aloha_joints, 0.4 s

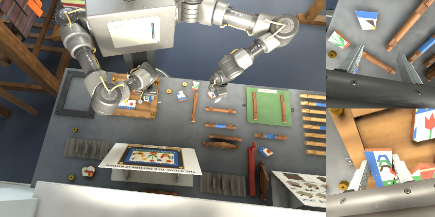R joints 88 -13 -116 120 -68 -14 56, 285 11 37, 0 0 -100, -26 -97 0, 46. L joints 107 57 -122 136 -71 -6 81, 365 356 123, 0 0 -100, 99 12 0, 67. Torso joints 689. Base. Camera 788 3 1179, -34 7 -94, 17 99 1
[1.868, 1.002, -2.124, 2.367, -1.244, -0.098, 1.421, 0.61, 1.543, -0.228, -2.020, 2.092, -1.193, -0.239, 0.975, 0.41, 0.689, 0.000, 0.000, 0.000]

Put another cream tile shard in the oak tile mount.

[1.869, 1.002, -2.124, 2.367, -1.244, -0.098, 1.422, 0.61, 1.543, -0.228, -2.020, 2.091, -1.193, -0.239, 0.974, 0.55, 0.689, 0.000, 0.000, 0.000]
